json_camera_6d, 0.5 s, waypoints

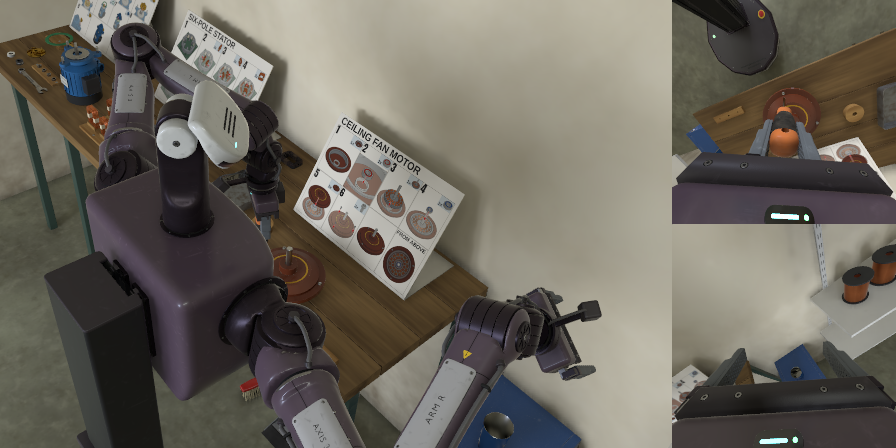R 374 177 1109, 62 16 76, 29 86 -41, 110. L -158 9 1520, -5 73 68, -27 -67 69, 31. Base. Camera 1266, 9 -74 -67
{"right": {"position": [0.374, 0.177, 1.109], "rotation": [0.724, -0.482, -0.493, 0.291, 0.862, -0.415], "gripper": 0.110}, "left": {"position": [-0.158, 0.009, 1.520], "rotation": [-0.961, 0.151, -0.230, -0.271, -0.668, 0.693], "gripper": 0.031}, "base": [0.000, 0.000, 0.000]}

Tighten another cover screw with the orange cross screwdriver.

{"right": {"position": [0.374, 0.176, 1.109], "rotation": [0.724, -0.482, -0.493, 0.291, 0.862, -0.415], "gripper": 0.110}, "left": {"position": [-0.163, 0.016, 1.522], "rotation": [-0.957, 0.160, -0.243, -0.287, -0.663, 0.692], "gripper": 0.022}, "base": [0.000, 0.000, 0.000]}
